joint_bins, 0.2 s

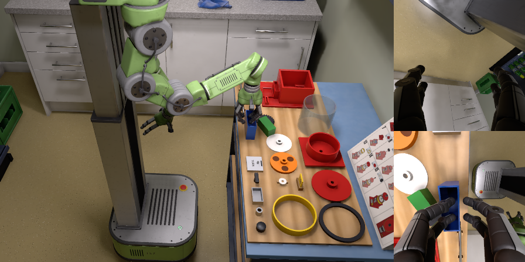R joints -27 -19 56 68 50 -134 -105, 419 -25 937, -1 0 -100, -100 -2 1, 13, tips 18 -14 147, 18 15 147, -18 15 146, -18 -15 146. L joints -3 -29 17 40 147 65 -152, -3 257 591, -44 24 -87, -80 -55 25, 126, tips 18 74 147, 18 -74 147, -18 -74 147, -18 74 147. Torso joints 828. Base. Camera 249 -1135 1939, -2 71 -70, 100 4 1

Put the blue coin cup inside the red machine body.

128 128 128 128 128 128 128 20 128 130 128 128 126 128 128 126 128 128 130 128 128 128 128 128 128 128 128 255 128 128 128 128 128 128 128 128 128 128 128 128 128 128 128 128
